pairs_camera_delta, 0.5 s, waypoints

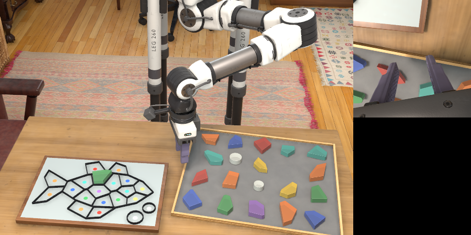R 15 95 1339, 0 80 60, -24 -58 78, 42. Base. Camera 946, 0 -80 -60

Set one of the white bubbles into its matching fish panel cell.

position x=+153 y=-8 z=+39 rotation rx=+0.2 ry=-1.0 rz=-1.3 | base forward=+0 left=+0 turn_left=+0.0
